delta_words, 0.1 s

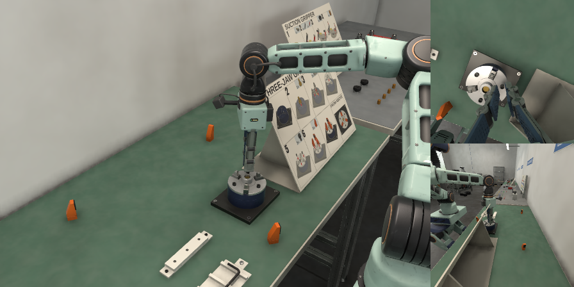R 89 623 882, 0 100 0, -5 0 100, 16. Base. Camera 1573, 0 54 84, 100 0 0

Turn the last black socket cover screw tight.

R right 0 ccw 26 B500500500
